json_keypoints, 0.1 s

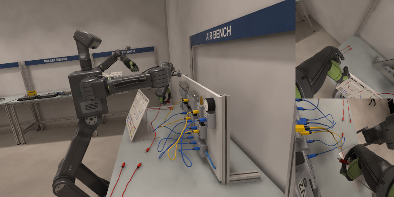R 470 -67 232, 31 23 -92, -85 -37 -37, 2, tips 19 34 106, 18 57 108, 6 45 63, -10 43 56, -22 42 51. L 404 441 410, 25 -65 -72, -68 -64 36, 14, tips 17 -27 106, 17 -67 108, 7 -44 74, -10 -41 65, -21 -39 60. Base. Camera 90 -1081 554, 24 94 -25, 96 -27 -11
{"right": {"points": [432.6, -94.5, 343.3, 478.9, -63.5, 236.5, 460.3, -71.5, 228.3], "thumb": [18.7, 34.1, 105.7], "index": [18.4, 57.4, 107.8], "middle": [6.1, 44.5, 62.8], "ring": [-9.8, 42.5, 56.0], "little": [-21.9, 41.6, 51.0]}, "left": {"points": [374.5, 519.3, 495.7, 392.5, 430.0, 415.7, 415.4, 451.8, 403.7], "thumb": [17.2, -26.6, 106.1], "index": [17.2, -67.3, 107.5], "middle": [6.6, -43.5, 74.0], "ring": [-9.7, -40.7, 65.4], "little": [-21.4, -39.1, 59.7]}, "base": [0.0, 0.0, 0.000]}

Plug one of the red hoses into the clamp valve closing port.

{"right": {"points": [443.2, -80.6, 315.6, 500.6, -55.2, 212.8, 486.2, -66.0, 204.1], "thumb": [18.2, 38.2, 102.9], "index": [19.3, 51.2, 104.7], "middle": [6.1, 44.5, 63.2], "ring": [-9.9, 42.6, 55.8], "little": [-21.4, 41.6, 51.5]}, "left": {"points": [374.3, 519.1, 495.8, 392.3, 429.7, 415.9, 415.3, 451.5, 403.9], "thumb": [17.2, -26.6, 106.0], "index": [17.7, -67.6, 107.5], "middle": [6.6, -43.6, 74.1], "ring": [-9.8, -40.8, 64.8], "little": [-20.8, -38.7, 59.4]}, "base": [0.1, -0.1, 0.000]}
